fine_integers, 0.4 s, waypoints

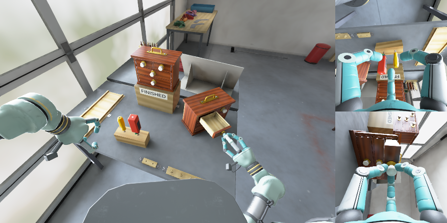R 439 -315 941, 92 38 3, 14 -41 90, 17, tips 0 -16 145, 15 9 146, -14 8 145. L 405 266 1049, 28 -14 -95, -1 99 -15, 43, tips 0 30 133, 25 -15 132, -25 -15 133. Base. Head -4 47. Camera 103 -4 1509, 68 -5 -73, -7 -100 0
43950,-31546,94080,13738,12963,18186,1691,0,-1576,14529,1495,875,14558,-1426,787,14514,40478,26649,104899,-441,28525,-2146,4291,0,2967,13280,2531,-1490,13219,-2539,-1466,13264,0,0,0,-696,8203

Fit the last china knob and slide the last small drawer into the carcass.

45577,-30872,94061,13713,12941,18201,1909,100,950,12931,-2024,-1185,11362,1804,-966,11916,40480,26690,104895,-441,28521,-2155,4241,0,2960,13280,2544,-1489,13210,-2574,-1435,13253,16,23,0,-710,8203
